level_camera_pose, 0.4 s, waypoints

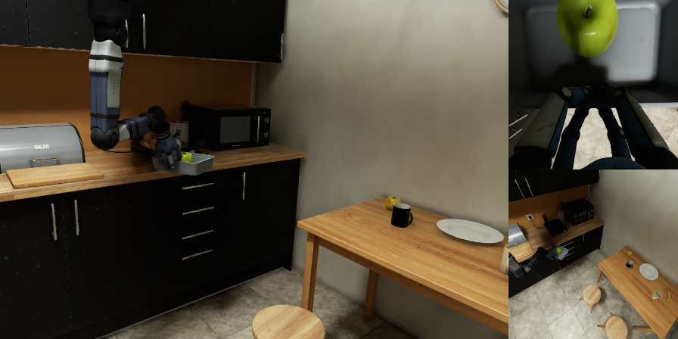R -332 424 1638, 18 92 35, 34 28 -90, 4, tips 0 -10 146, 10 0 147, -1 10 146, -10 2 146. Base. Camera 1431, 1 25 97, 100 -5 0
R417606660518592535534528410004t500500500i500500500m500500500r500500500 B500500500

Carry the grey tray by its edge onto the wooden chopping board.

R417606660519591536534529410000t499515491i477507485m510485490r519488488 B509576575
